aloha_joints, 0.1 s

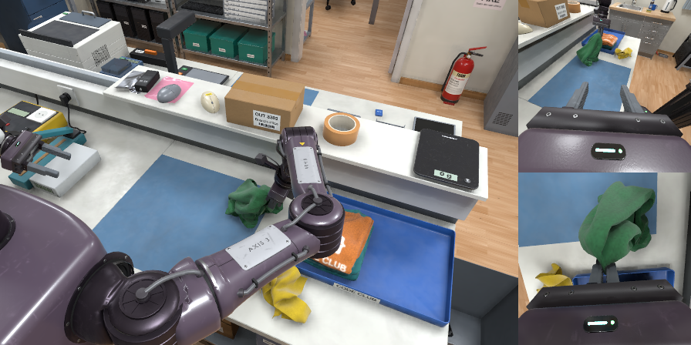R joints 84 35 -95 62 -71 14 30, 598 -198 142, 1 28 -96, 100 -1 0, 5. L joints 65 110 -83 113 -32 59 45, 377 340 301, 28 -86 -42, -95 -31 0, 59. Torso joints 859. Base. Camera -42 -437 975, 64 28 -72, 40 -92 -1
[1.134, 1.919, -1.442, 1.966, -0.559, 1.027, 0.781, 0.54, 1.462, 0.604, -1.665, 1.090, -1.245, 0.241, 0.521, 0.05, 0.859, 0.000, 0.000, 0.000]

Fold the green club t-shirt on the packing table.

[1.134, 1.920, -1.441, 1.967, -0.560, 1.026, 0.781, 0.54, 1.461, 0.708, -1.558, 1.252, -1.249, 0.275, 0.610, 0.03, 0.859, 0.000, 0.000, 0.000]
